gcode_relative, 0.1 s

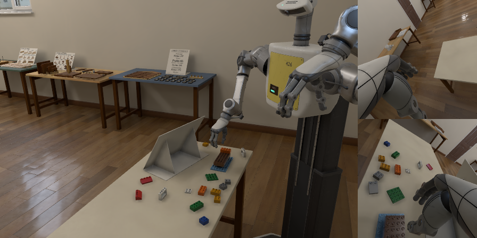R 216 -400 165, -1 0 -100, 94 33 -1, 48, tips 13 19 134, 26 83 136, 7 83 136, -11 44 71. L 402 449 667, 0 0 -100, -100 0 0, 104, tips 9 10 133, 25 -112 135, 6 -113 135, -11 -113 131. Base. Camera 940 1059 917, -29 -89 -34, -95 32 -2

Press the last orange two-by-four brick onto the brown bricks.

T1 G91 G1 X13.0 Y13.1 Z0.2 A-0.4 B0.0 C-4.2 S47.6
T2 G91 G1 X0.0 Y0.0 Z0.0 A0.1 B0.1 C0.0 S103.7
